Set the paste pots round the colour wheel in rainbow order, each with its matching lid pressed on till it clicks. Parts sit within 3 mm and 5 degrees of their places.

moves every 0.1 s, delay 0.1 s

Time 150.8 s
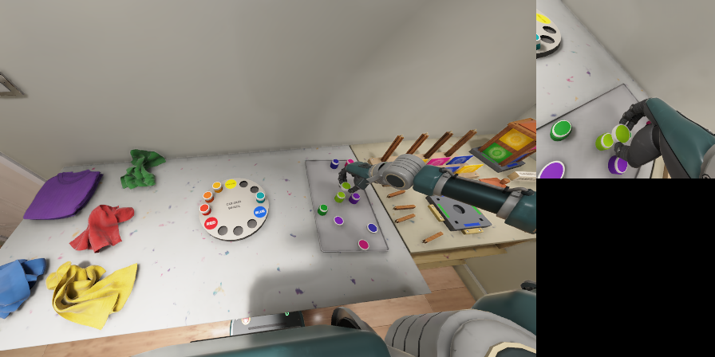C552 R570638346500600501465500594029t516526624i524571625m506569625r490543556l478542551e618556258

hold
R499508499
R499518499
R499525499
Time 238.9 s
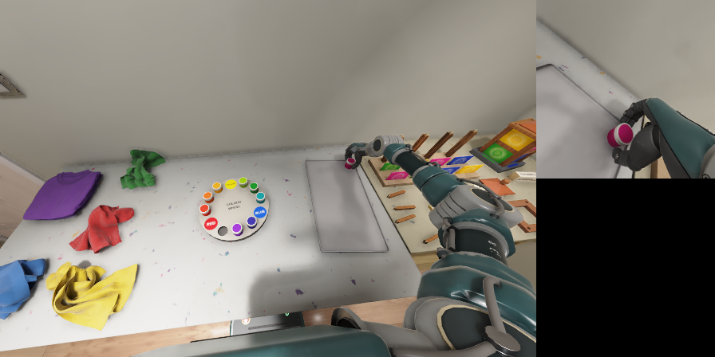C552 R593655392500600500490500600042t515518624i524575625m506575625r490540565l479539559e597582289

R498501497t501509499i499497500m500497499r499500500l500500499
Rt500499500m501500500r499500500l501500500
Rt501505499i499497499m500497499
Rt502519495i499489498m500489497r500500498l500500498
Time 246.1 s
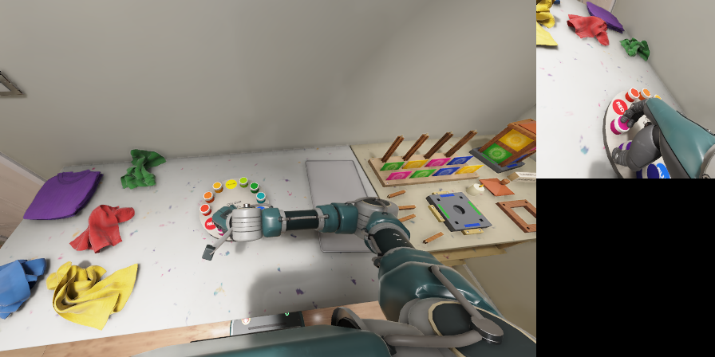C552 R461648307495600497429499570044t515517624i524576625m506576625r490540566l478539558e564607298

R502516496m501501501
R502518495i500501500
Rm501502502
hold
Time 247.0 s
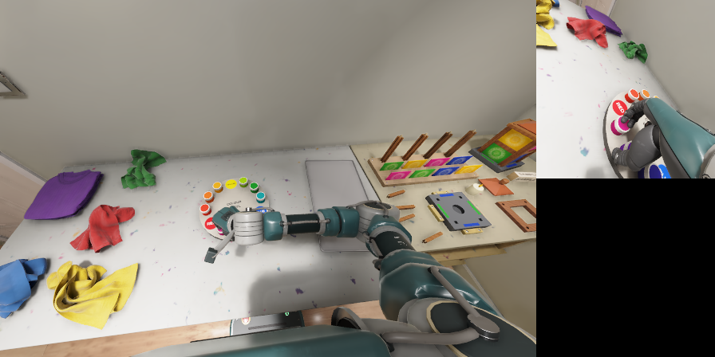C552 R461649307494600499429497570045t515517624i524577625m506576624r490541566l478539559e564607298

R498486500m502504503
R498477499i500499500m501502502e495489512
R497465492500500499500i501499500m499498499e491486515
R493458483501500499500
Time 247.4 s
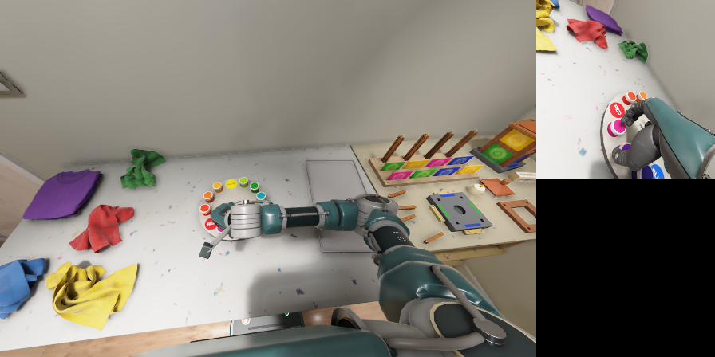C552 R461639306496600497429500570046t515517624i523577626m507579627r490541566l478539559e562603302

R486464469501500498500m499498498
R481475457501500498500
R479484450502500498500
R480490451502500498500e450508499
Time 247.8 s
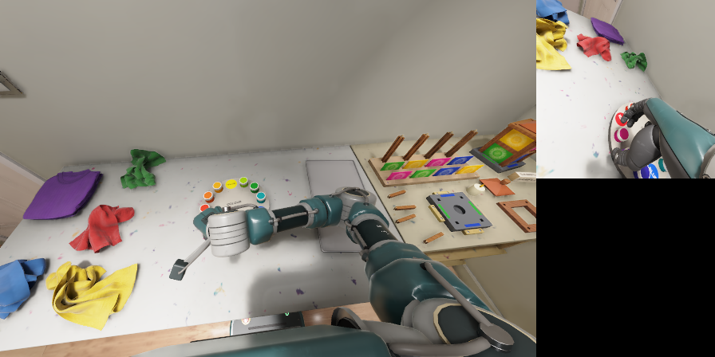C552 R454627290498600499429500570045t515517624i524577626m506577625r490541566l478539559e546605305

R484494461
R489496474501499499500
R495499487
R498500496
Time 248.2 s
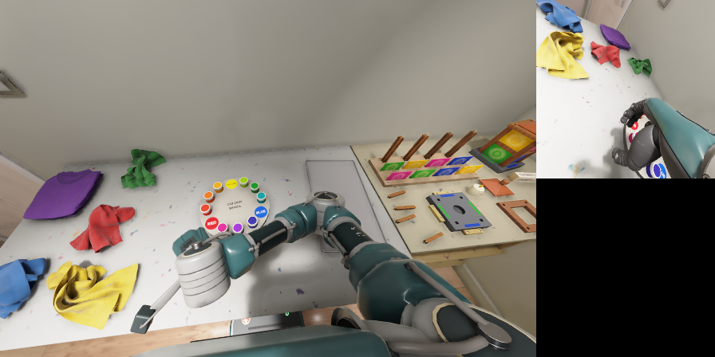C552 R450625279500600501428499570045t515517624i524577626m506577625r490541566l478539559e533607304

hold
R499500499
hold
hold
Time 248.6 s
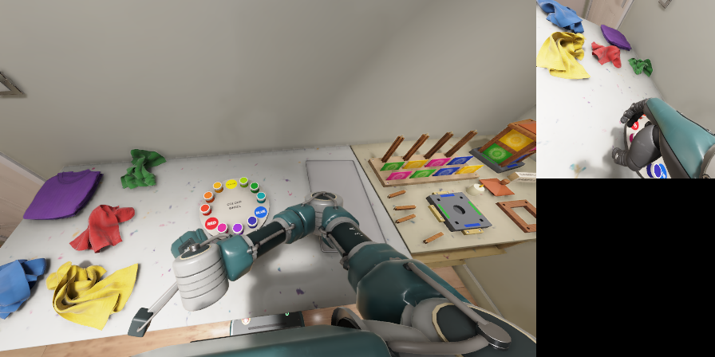C552 R449625278500600500428500570045t515517624i524577626m506577625r490541566l478539559e533607304

hold
hold
hold
hold
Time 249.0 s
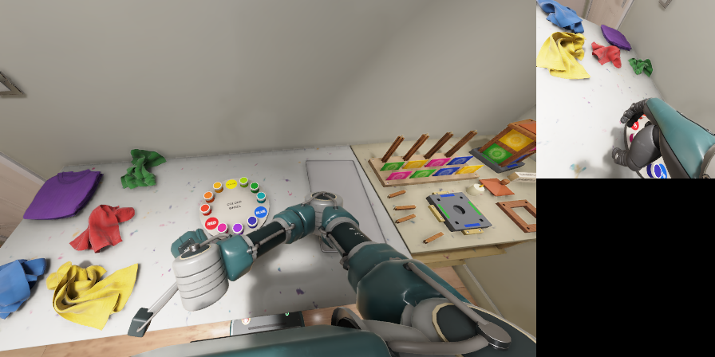C552 R449625278500600500428500570045t515517624i524577626m506577625r490541566l478539559e533607304

hold
hold
hold
hold
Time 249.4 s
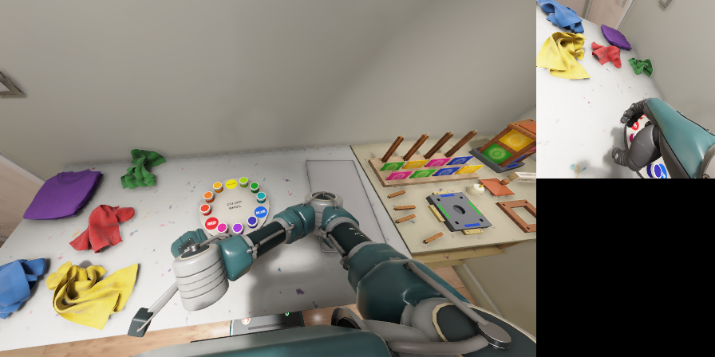C552 R449625278500600500428500570045t515517624i524577626m506577625r490541566l478539559e533607304

done
